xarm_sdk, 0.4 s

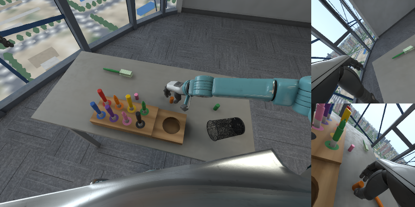R 477 -156 40, 5 3 -100, 85 52 5, 33, tips 15 23 125, 21 71 126, 4 71 126. L 559 410 308, 14 -3 -99, -98 17 -14, 96, tips 15 12 123, 21 -106 124, 4 -106 125. Base. Head -10 60. Camera 128 -12 615, 50 -9 -86, -18 -98 0
right.set_servo_cartesian([476.7, -155.8, 39.9, 176.9, 0.0, 121.4])
right.set_gripper_position(289)
right.move_thumb(14.9, 23.2, 124.7)
right.move_index(21.2, 71.0, 125.6)
right.move_middle(4.2, 70.7, 125.6)
left.set_servo_cartesian([559.4, 410.0, 308.1, -171.9, -0.2, -100.0])
left.set_gripper_position(850)
left.move_thumb(15.2, 12.0, 123.1)
left.move_index(21.2, -105.7, 124.2)
left.move_middle(4.1, -106.2, 125.3)
base.move(0.0, 0.0, 0.0)
head.move(-10.3, 59.6)

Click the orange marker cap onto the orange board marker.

right.set_servo_cartesian([476.4, -156.2, 32.9, 176.9, 0.1, 121.4])
right.set_gripper_position(158)
right.move_thumb(15.4, 30.4, 124.3)
right.move_index(21.2, 62.2, 125.5)
right.move_middle(4.1, 62.9, 125.5)
left.set_servo_cartesian([559.2, 410.2, 307.9, -171.9, -0.2, -100.0])
base.move(0.0, 0.1, 0.0)
